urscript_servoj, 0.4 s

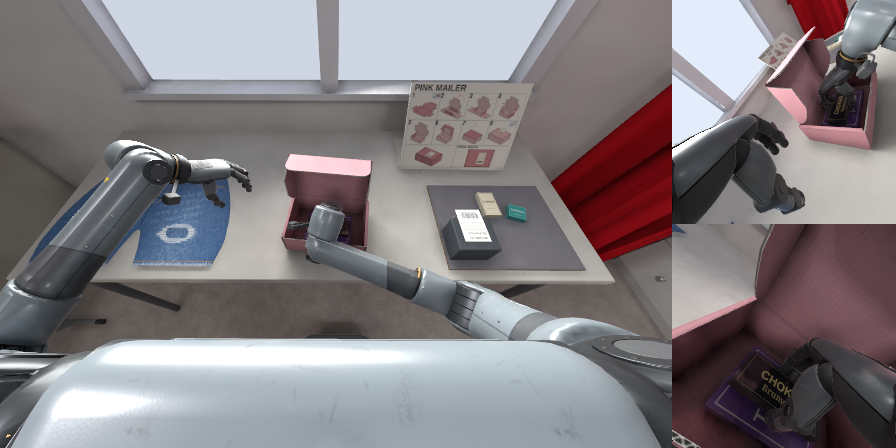R joints 23 16 -62 95 -9 -80 76, 506 28 36, 2 0 -100, 99 -10 2, 50, tips 17 12 123, 26 78 125, 6 78 125, -15 78 121. L joints 1 58 -3 120 74 -64 -19, 513 284 184, 6 -6 -100, -69 72 -8, 64, tips 17 -7 124, 27 -87 125, 6 -87 125, -16 -87 121. Torso joints 668. Base. Camera 119 0 668, 52 0 -85, 0 -100 0
servoj([0.4097, 0.2748, -1.0831, 1.6496, -0.1590, -1.3959, 1.3336]) # right
rq_move(123) # right
set_thumb([0.017, 0.012, 0.123]) # right
set_index([0.026, 0.078, 0.125]) # right
set_middle([0.006, 0.078, 0.125]) # right
set_ring([-0.015, 0.078, 0.121]) # right
servoj([0.0136, 1.0050, -0.0584, 2.1002, 1.2868, -1.1193, -0.3402]) # left
rq_move(86) # left
set_thumb([0.017, -0.007, 0.124]) # left
set_index([0.027, -0.087, 0.125]) # left
set_middle([0.006, -0.087, 0.125]) # left
set_ring([-0.016, -0.087, 0.121]) # left
set_torso([0.668])
set_base([0.000, 0.000, 0.0000])

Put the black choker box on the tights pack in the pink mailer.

servoj([0.4081, 0.2776, -1.0816, 1.6552, -0.1578, -1.3980, 1.3319]) # right
rq_move(120) # right
set_thumb([0.017, 0.011, 0.124]) # right
set_index([0.026, 0.079, 0.125]) # right
set_middle([0.006, 0.079, 0.125]) # right
set_ring([-0.015, 0.079, 0.121]) # right
rq_move(85) # left
set_thumb([0.017, -0.006, 0.124]) # left
set_index([0.028, -0.087, 0.125]) # left
set_ring([-0.017, -0.087, 0.121]) # left
set_base([0.000, 0.000, -0.0001])
